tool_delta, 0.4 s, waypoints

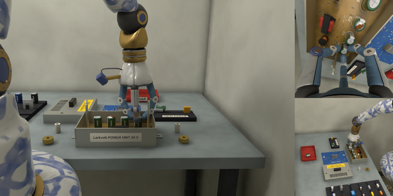R -21 227 641, 6 100 2, 4 -2 100, 23, tips 0 -18 145, 16 11 145, -18 9 146. Base. Camera 274, 0 26 96, 100 -2 0

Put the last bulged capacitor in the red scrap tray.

R526497463500500500504t500497501i502500501m499500500 B500500500
